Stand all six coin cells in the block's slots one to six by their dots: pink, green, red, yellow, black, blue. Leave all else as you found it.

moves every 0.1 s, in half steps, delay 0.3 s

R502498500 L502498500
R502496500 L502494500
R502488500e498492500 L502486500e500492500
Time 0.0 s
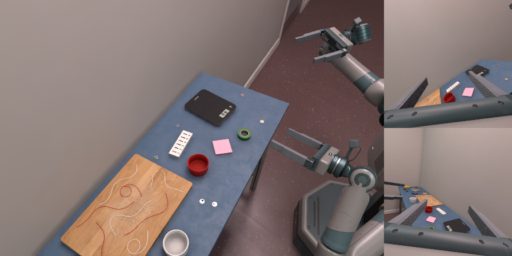C549 R613670504406507465465495594128e682725586 L577689407422507563560540570128e612749314

R504474499e500478500 L502476500e500480500
R504460499e500464500 L502462500e500466500
R504448499e498454498 L504450497e498454502
R502438500e493446497 L502438498e497444505
R502434500e493442497 L502434500e497440505
R502436500e496442499 L502434500e496440503
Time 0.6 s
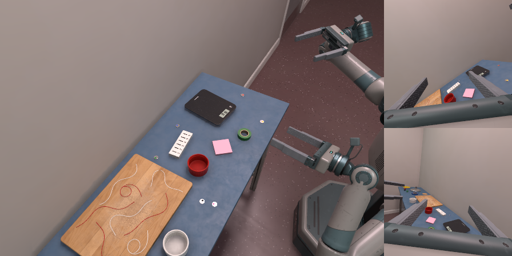C549 R613666504406507465465495594128e682722586 L577686407422507563560539570128e611745314

R502442498e498448498 L504442499e498446502
R502452498e500454500 L504452499e500456500
R502454498e498458500 L502454500e500460500
R502454500e500458500 L502454500e502458500
R504448499e500454500 L502448500e500454502
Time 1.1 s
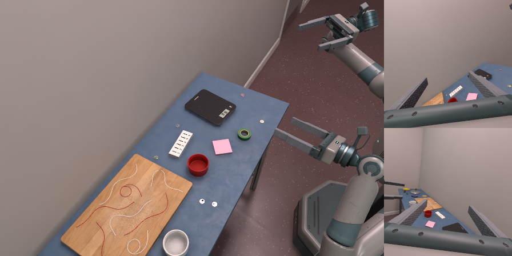C549 R613654504406507465465495594128e682710586 L576673407422507563560539570128e611733314

R504444499e498450500 L504444499e500450502
R504442499e498446500 L504442499e500446502
R502438500e498444498 L504438499e500444500
R502440500e500444500 L502440500e500444500
R502442500e500446500 L502442500e500446500
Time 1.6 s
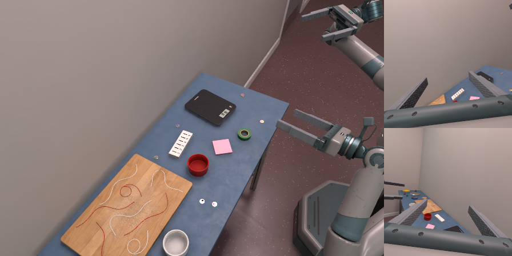C549 R613644504406507465465495594128e682700586 L576663407422507563560539570128e611723314

R504444499e500448500 L502444500e500448500
R504444499e498450500 L502444500e500450502
R504442499e498448500 L502442500e500448502
R502442498e500446500 L504442499e500448500
R502446498e500450500 L504446499e502452500
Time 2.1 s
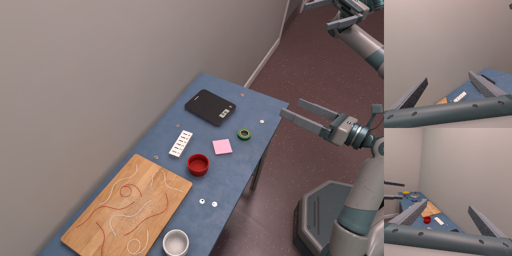C549 R613632504406507465465495594128e682688586 L577652407422507563560539570128e611711314

R502456500e504458501 L504456497e506460497
R502470500e502472502 L502470498e504474499
Le504488497
hold
hold
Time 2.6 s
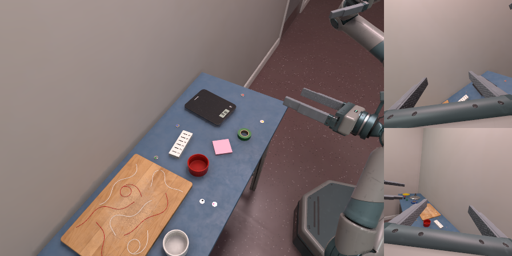C549 R613621504406507465465495594128e682677586 L577641407422507563560539570128e611700314

hold
L504496499
hold
hold
R504498499 B501503499
B504509497
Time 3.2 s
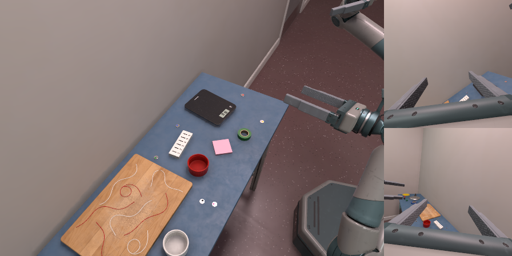C549 R613620504406507465465495594128e682675586 L577639407422507563560539570128e612699313

B508518493
B512526490
B516535487
B519542484
B522548482
B524553480
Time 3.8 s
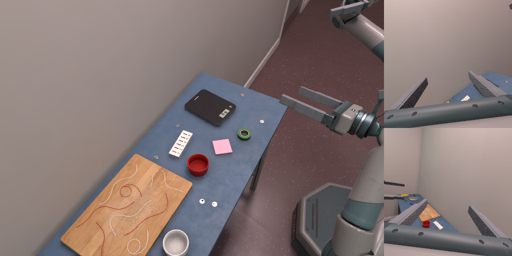C549 R609620500406507468467495594128e679675578 L571639404424507564561540568128e601699307

B526557478
B528560476
B530563476
B530564476
B529564476
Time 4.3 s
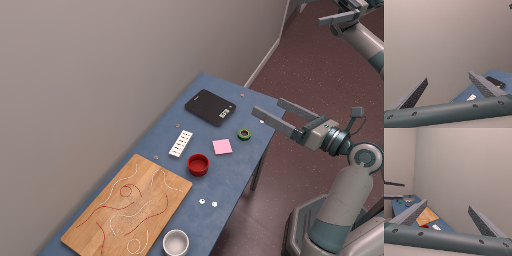C549 R597620487404507474473495596128e673675562 L552639393428507569566540564128e579699296

B529563476
B528560477
B526556478
B524552480
B521546482
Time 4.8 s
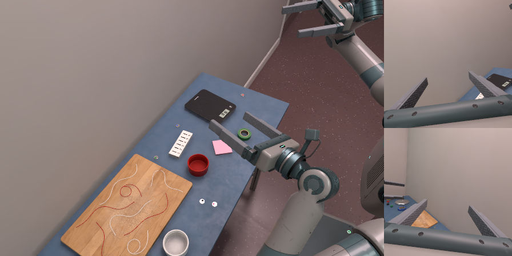C549 R579620469402507483482495598128e662675538 L526639380435507575571539558128e544698282

B518539485
B514532488
B511525491
B507516494
B503507497
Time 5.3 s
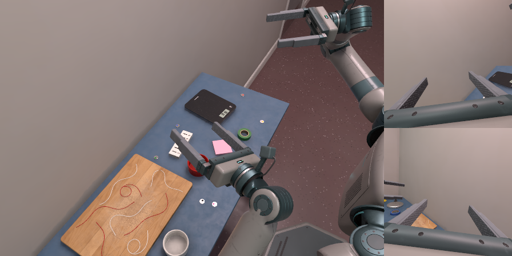C549 R563620457401507490489495599128e651675520 L504639372440507580575539553128e515698273

hold
hold
hold
hold
hold
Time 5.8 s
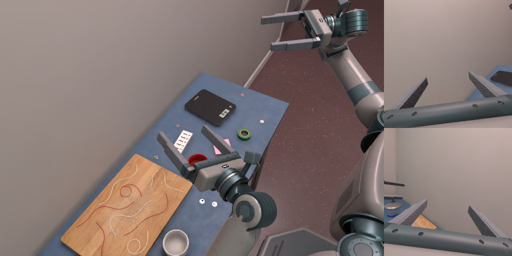C549 R559620454401507492491495600128e648675515 L498639370442507581576539551128e507698271

hold
hold
hold
R494510489497500496460 L506514497499504496460
R482522479497502492460 L508534497496508490460
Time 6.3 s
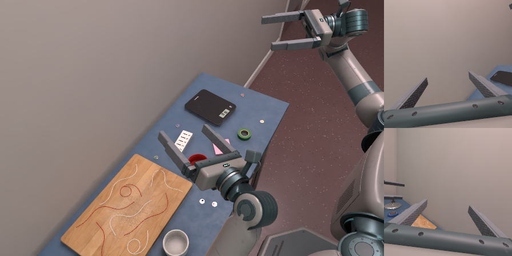C549 R559620454401507492491495600128e648675515 L498639370442507581576539551128e507698271

R467538463494504489460 L511560494495512483460
R457550451491504485460 L513580494492516477460
R447562442489506482460 L517600495489520473460
R442570435486506480465 L520612497487522472460
R439576431486506478500 L522618498487524472465
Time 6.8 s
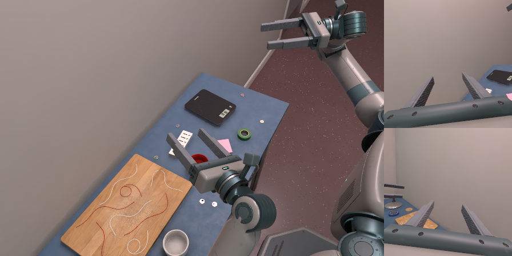C549 R557623452401510492492497600076e644674514 L499643370445511583580537548088e509701268

R437578430486508478500 L522622500485524472500
R437578432488508478500 L523622502483524474500
R437578432488508478500 L523622506484524476500
R437580432486506478500 L524622508482522481500
R437580432486506476500 L524622510481522483500
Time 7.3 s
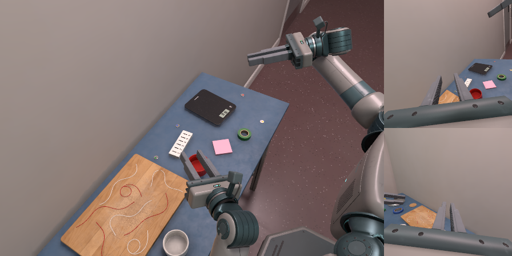C549 R545637439403524495496507600013e625672508 L503666370462527588592523532039e517713259

R437580432486506476500 L526622512481520485500
R437578432486508476500 L529620513480516487500
R439580431486508478500e420520437 L531622515480512489500
R439578431486508478500 L531622517478510492500
R439580431486506478500 L533620517476506492500
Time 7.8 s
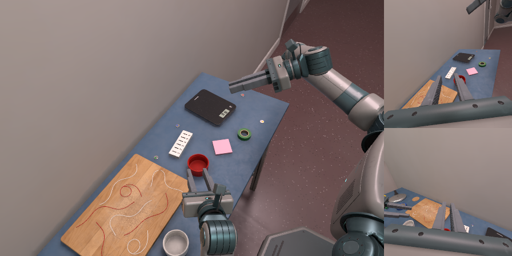C549 R531654425408539496503517599013e605674497 L507692372481543589598513515039e524724253

R439578431486506478500 L535618516476504492500
R437580432486506478500 L537618516476500492500
R439580431486506478500 L539618515476496492500
R439580431486506478500 L541616513476492492500
R440580433486506478500 L541612511478490492500
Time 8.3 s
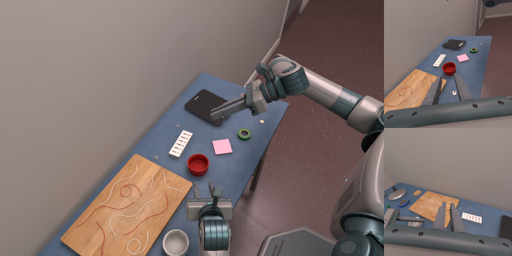C549 R517671411415553496512525596013e589679484 L513717375490556582600507507039e529731254

R440576435486506480500 L538600508481490493500
R442574437486506480500 L533584504483490493500
R449566442489506482500 L527564503485492495500
R457556451491506485500 L521548502489494496500
R467544463492504489500 L514528502493496497500
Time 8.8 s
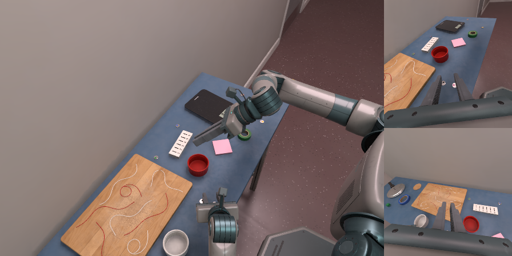C549 R504688397425566494521532592013e577686469 L520741377491569572599502511039e532740258

R477532474495502493500
R489518484 L504502501
R497506492498500498500
hold
hold
